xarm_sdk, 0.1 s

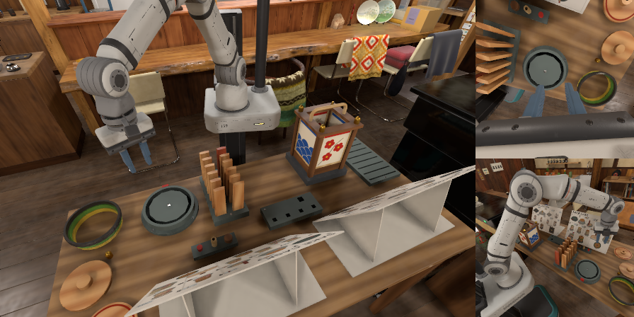R 591 -260 292, 0 0 -100, 62 -79 0, 33. Base. Camera 1044 -35 693, -74 4 -67, 7 100 -2
arm.set_servo_cartesian([591.2, -260.0, 292.1, -179.8, -0.1, 38.0])
arm.set_gripper_position(254)
base.move(0.0, 0.0, 0.0)

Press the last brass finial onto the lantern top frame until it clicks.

arm.set_servo_cartesian([623.5, -316.5, 271.8, -180.3, -0.5, 29.0])
base.move(0.1, 0.1, 0.0)
